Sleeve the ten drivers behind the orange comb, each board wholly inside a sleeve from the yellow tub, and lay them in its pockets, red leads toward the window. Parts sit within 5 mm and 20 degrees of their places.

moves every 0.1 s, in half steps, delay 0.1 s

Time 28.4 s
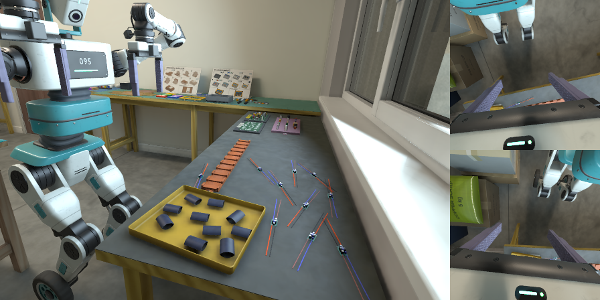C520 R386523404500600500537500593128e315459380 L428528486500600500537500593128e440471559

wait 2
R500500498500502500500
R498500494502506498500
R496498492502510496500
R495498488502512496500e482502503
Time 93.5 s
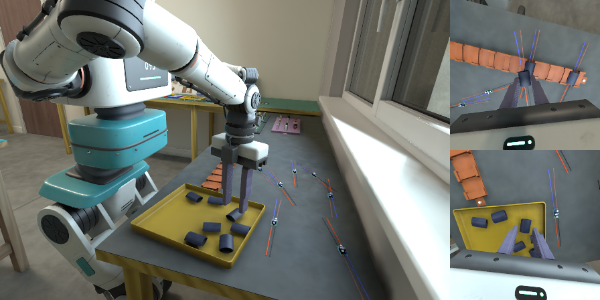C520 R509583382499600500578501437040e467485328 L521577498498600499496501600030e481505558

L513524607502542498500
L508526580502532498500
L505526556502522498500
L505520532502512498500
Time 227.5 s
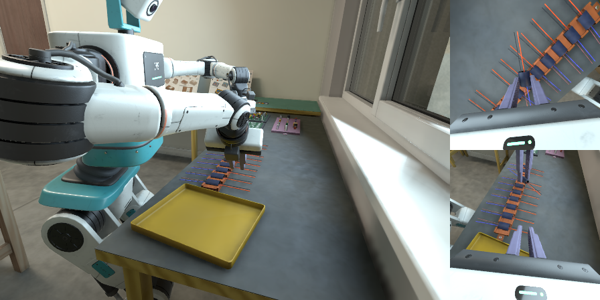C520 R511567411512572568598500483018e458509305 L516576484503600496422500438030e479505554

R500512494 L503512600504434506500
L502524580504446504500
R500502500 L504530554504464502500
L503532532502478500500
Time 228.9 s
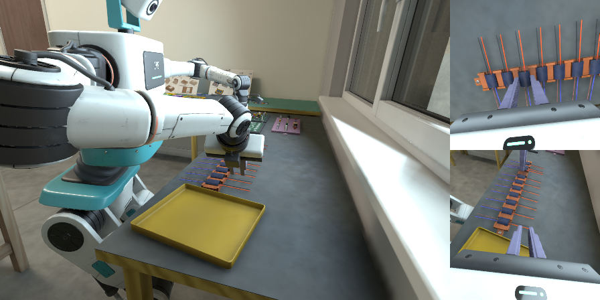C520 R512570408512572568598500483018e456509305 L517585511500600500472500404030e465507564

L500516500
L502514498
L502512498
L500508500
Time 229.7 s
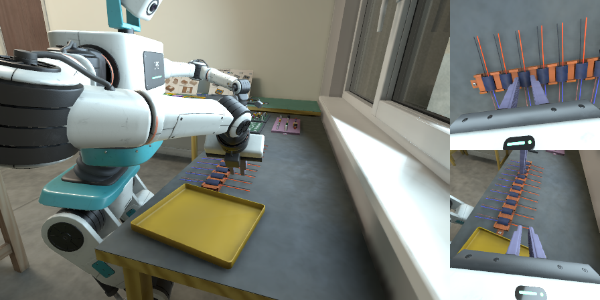C520 R512570408512572568598500483018e456509305 L517589510500600500472500404030e465509564

hold
hold
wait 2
R500494500 L500494500
R500484500 L500484500
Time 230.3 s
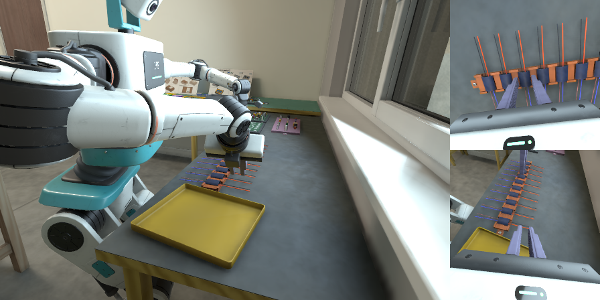C520 R512570408512572568598500483018e456509305 L517589510500600500472500404036e465509564

R500468500 L500462500
R500458496500500500540 L500440500500500500540
R503458480500500500540 L500420502500500500540
R508468456500500500540 L500412506500500500540e494468502
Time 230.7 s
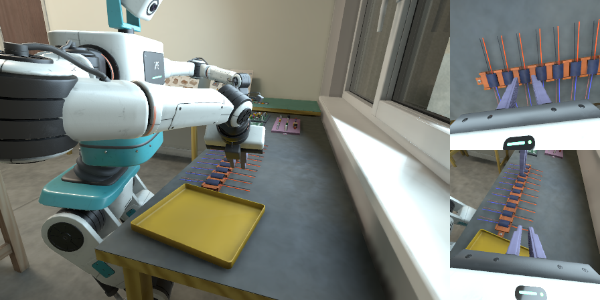C520 R512564408512572568598500482018e455508304 L517581510500600500472500404036e465506564

R516482423500500500540 L503416524500500500540
R519494395500500500540 L504428546502500502540
R519500387500500500533 L505452564500500502522
R519502393 L507472574500500500500
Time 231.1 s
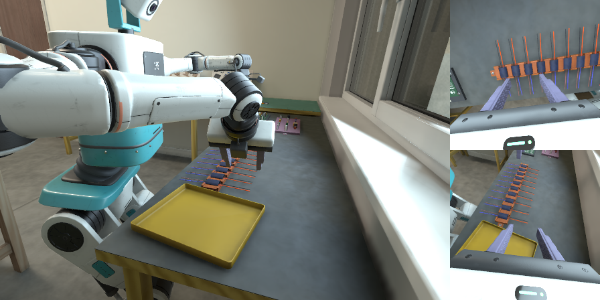C520 R515559392513572568598500482076e446507301 L517563516500600500472500404086e461501566

R516500415 L505488568
R511500440 L506496550
R507502468 L503500528
R505502488500500500500 L501500512
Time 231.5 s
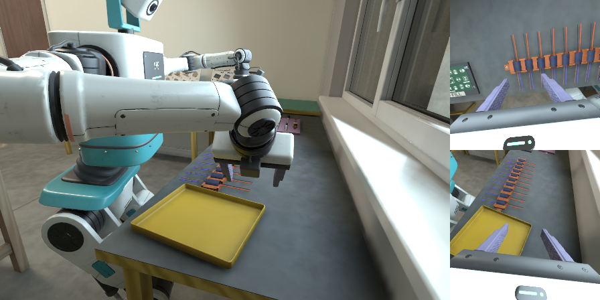C520 R518559373512572568598500482091e439507300 L518559530500600499472500404090e455501569

hold
R500500500
hold
hold
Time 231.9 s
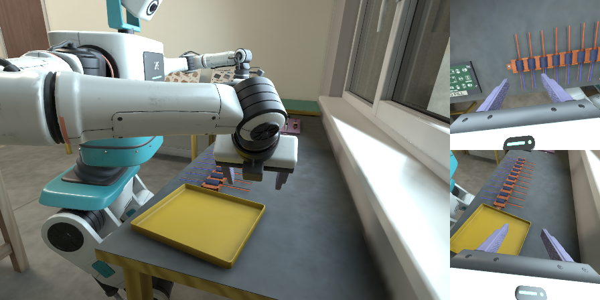C520 R518559371512572569598500482091e439507300 L519559531500600500472500404090e454501569

hold
hold
hold
hold
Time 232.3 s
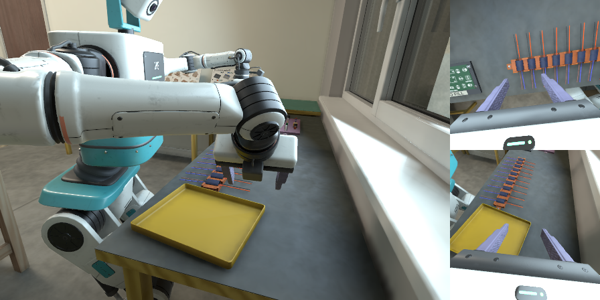C520 R518559371512572568598500482091e439507300 L519559531500600500472500404090e454501569

hold
hold
hold
hold
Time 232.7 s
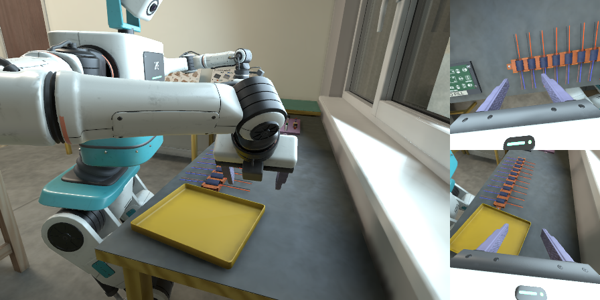C520 R518559371512572568598500482091e439507300 L519559531500600500472500404090e454501569

done
